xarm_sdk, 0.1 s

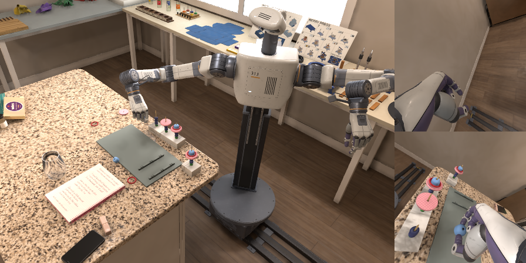R 320 -557 124, 1 -1 -100, 75 66 0, 11, tips 17 27 106, 18 64 107, 6 44 67, -10 41 60, -22 40 54. L 490 350 281, 0 0 -100, -97 -25 0, 14, tips 15 -26 125, 15 -67 125, 6 -43 74, -10 -40 66, -21 -39 60. Base. Camera 1521 -50 1072, -77 -15 -62, -21 98 3
right.set_servo_cartesian([319.5, -556.8, 123.6, -179.8, 0.6, 131.6])
right.set_gripper_position(101)
right.move_thumb(17.1, 27.3, 106.1)
right.move_index(17.7, 63.9, 107.3)
right.move_middle(6.5, 43.6, 66.7)
right.move_ring(-9.9, 40.8, 59.6)
right.move_little(-21.7, 40.4, 54.1)
left.set_servo_cartesian([490.2, 350.4, 280.8, 179.8, -0.2, -75.3])
left.set_gripper_position(126)
left.move_thumb(15.0, -26.1, 124.5)
left.move_index(15.2, -67.3, 125.1)
left.move_middle(6.1, -43.5, 74.1)
left.move_ring(-9.8, -40.4, 66.4)
left.move_little(-21.0, -39.5, 59.5)
base.move(0.0, 0.0, 0.0)

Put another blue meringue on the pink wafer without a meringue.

right.set_servo_cartesian([298.5, -507.0, 142.6, -180.1, 0.1, 131.7])
right.set_gripper_position(82)
right.move_thumb(17.0, 28.5, 105.2)
right.move_index(17.7, 60.9, 106.3)
right.move_middle(6.5, 43.6, 66.6)
right.move_ring(-9.9, 41.0, 59.3)
right.move_little(-20.5, 40.1, 54.9)
left.set_servo_cartesian([490.3, 350.3, 280.8, 179.8, -0.1, -75.3])
left.set_gripper_position(124)
left.move_thumb(14.9, -26.0, 124.5)
left.move_index(15.1, -66.9, 125.0)
left.move_middle(6.0, -43.7, 74.3)
left.move_ring(-10.1, -39.7, 65.7)
left.move_little(-20.7, -39.7, 59.3)
base.move(-0.1, -0.1, 0.0)
